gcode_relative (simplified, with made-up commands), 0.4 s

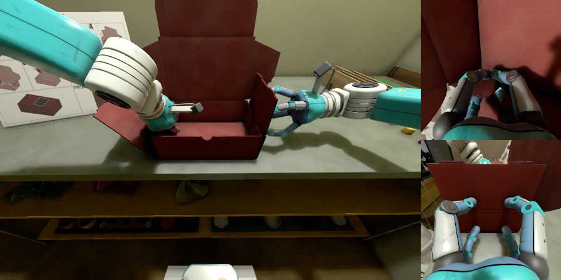R 458 -134 79, 0 99 -17, 71 -12 -69, 67, tips 0 -41 123, 39 0 123, 0 40 123, -40 0 123. L 481 115 30, 59 0 -81, -57 -71 -41, 5, tips 0 9 123, 7 0 122, 0 -9 123, -7 0 123. Base. Head 0 43. Camera 157 0 269, 73 0 -68, 0 -100 0

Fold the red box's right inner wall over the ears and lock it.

T1 G91 G1 X-1.1 Y24.4 Z-14.6 A-6.9 B0.3 C-0.1 S70.8
T2 G91 G1 X0.0 Y0.0 Z0.0 A0.0 B0.0 C0.0 S0.0
